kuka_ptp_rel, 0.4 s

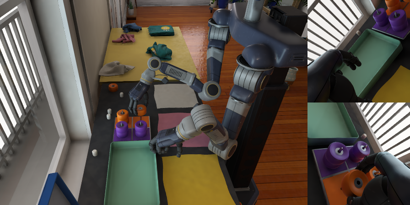R joints -65 47 65 95 -18 -87 -47, 496 12 102, 0 0 -100, 76 65 -1, 50, tips 15 13 124, 24 79 125, 6 78 125, -10 43 56, -22 42 51. L joints 42 25 -2 116 37 -115 -37, 398 340 153, 0 0 -100, -94 35 0, 75, tips 14 -2 124, 24 -91 126, 6 -92 125, -10 -40 66, -21 -39 60. Torso joints 555. Base. Camera 484 958 848, -5 -80 -60, -100 6 0

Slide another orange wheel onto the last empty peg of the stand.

R: PTP_REL {A1 -1.45, A2 -3.18, A3 2.74, A4 -2.08, A5 2.64, A6 4.56, A7 -0.29}
R: GRIP(35.7)
L: GRIP(74.1)
